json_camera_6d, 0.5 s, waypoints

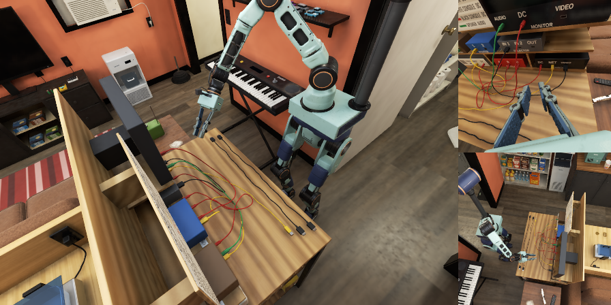R -138 -93 1023, -35 93 10, -83 -36 43, 23. Base. Camera 889, -11 -66 -74
{"arm": {"position": [-0.138, -0.093, 1.023], "rotation": [-0.433, -0.070, -0.899, -0.829, -0.360, 0.428], "gripper": 0.023}, "base": [0.000, 0.000, 0.000]}

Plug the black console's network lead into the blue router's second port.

{"arm": {"position": [-0.054, -0.063, 0.948], "rotation": [-0.263, -0.021, -0.965, -0.955, -0.136, 0.263], "gripper": 0.023}, "base": [0.000, 0.000, 0.000]}
